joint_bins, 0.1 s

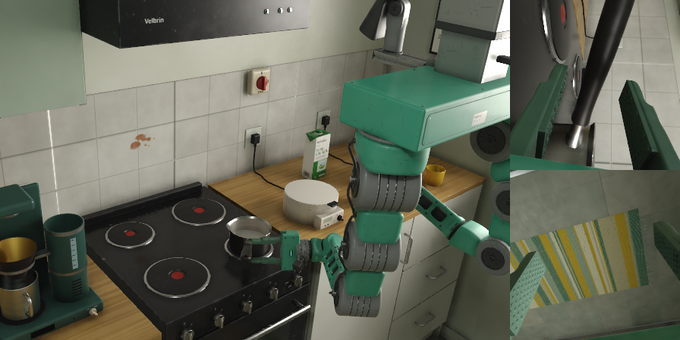R joints -2 -30 17 121 126 139 128, 289 -227 975, 0 0 -100, 0 -100 0, 104. L joints -41 5 -3 76 56 115 141, 460 155 991, 60 80 -5, 22 -10 97, 48. Torso joints 456. Base. Camera -561 1091 1910, 67 -61 -43, -65 -76 6

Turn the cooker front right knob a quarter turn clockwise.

128 128 128 128 128 128 128 255 122 122 129 134 127 127 121 133 128 128 128 128
